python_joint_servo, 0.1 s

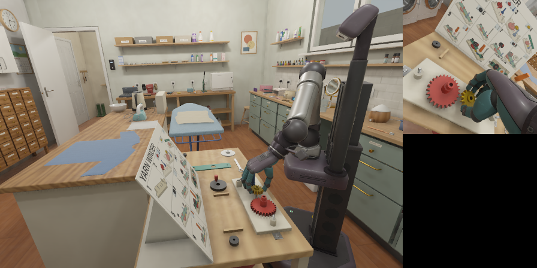R joints -79 22 3 95 -45 46 78, 223 510 53, 3 1 -100, 86 51 3, 35, tips 15 22 124, 21 72 125, 4 72 125, -13 66 122, -28 68 109. Torso joints 498. Base. Camera 132 1104 469, 43 -84 -33, -90 -44 -4
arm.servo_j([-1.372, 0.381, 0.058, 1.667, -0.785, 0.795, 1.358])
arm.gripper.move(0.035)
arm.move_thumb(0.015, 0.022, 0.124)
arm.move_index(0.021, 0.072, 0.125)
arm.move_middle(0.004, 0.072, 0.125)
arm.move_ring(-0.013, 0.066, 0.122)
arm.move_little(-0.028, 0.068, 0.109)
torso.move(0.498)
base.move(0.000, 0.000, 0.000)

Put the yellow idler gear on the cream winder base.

arm.servo_j([-1.378, 0.391, 0.051, 1.678, -0.800, 0.779, 1.380])
arm.gripper.move(0.021)
arm.move_thumb(0.015, 0.042, 0.119)
arm.move_index(0.021, 0.060, 0.122)
arm.move_middle(0.004, 0.065, 0.123)
arm.move_ring(-0.013, 0.064, 0.121)
